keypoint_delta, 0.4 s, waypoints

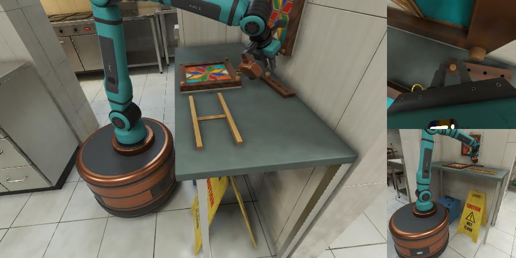R 291 306 765, 44 84 31, 58 0 -82, 28. Camera 1232, -4 63 78, 100 6 0

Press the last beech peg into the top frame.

R501521500498501502499501502
